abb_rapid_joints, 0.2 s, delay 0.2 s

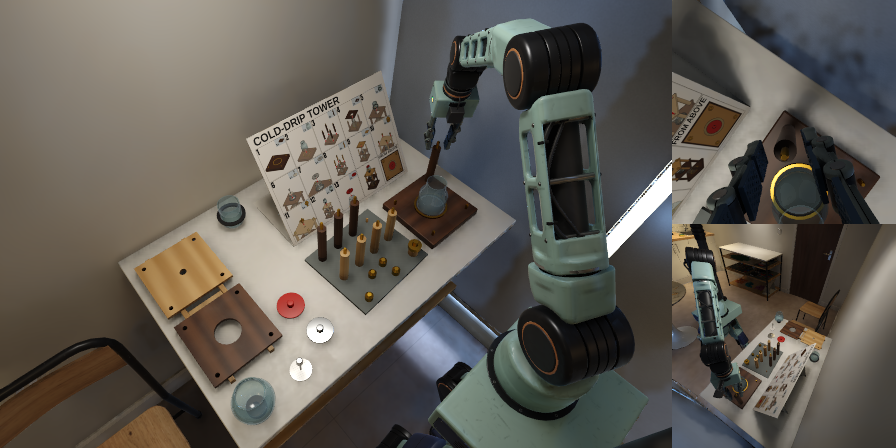R joints 25 39 -15 86 12 46 -3, 521 -360 169, 13 -12 -98, -66 -75 0, 37. Torso joints 399. Base. Camera 79 401 914, 45 -41 -80, -67 -75 1
MoveAbsJ [25.4,39.5,-15.2,85.9,12.0,45.8,-2.8], vmax, fine, tool0;
g_MoveTo 36.7;
Set_torso [399.2];
Set_base [0.0,0.0,0.0];

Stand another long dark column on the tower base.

MoveAbsJ [22.4,34.9,-16.2,87.0,10.5,49.2,0.2], vmax, fine, tool0;
Set_base [-0.1,0.2,0.0];
